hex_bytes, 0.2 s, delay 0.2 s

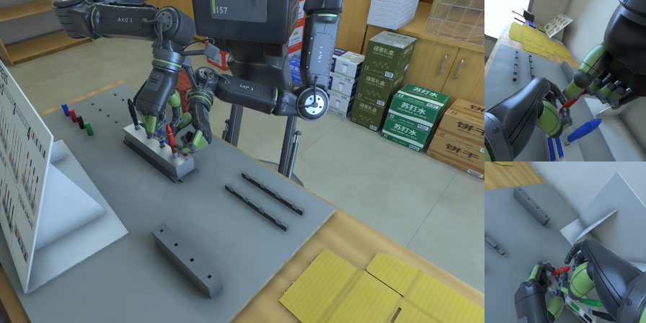R -176 419 575, 4 100 3, -52 5 -85, 6, tips 17 31 106, 19 62 108, 7 43 68, -10 42 59, -22 41 54. L -177 462 571, -68 39 -63, -68 0 73, 0, tips 18 -35 106, 19 -56 108, 7 -45 62, -10 -43 55, -22 -42 51. Base. Camera 1361, -2 66 75, 100 3 0

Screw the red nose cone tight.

7FC8018017F9808335EE280080080080080080080080080080180280F7FA80080E802808802800800800FFF800800800800800800800800800800800800800800800800800800
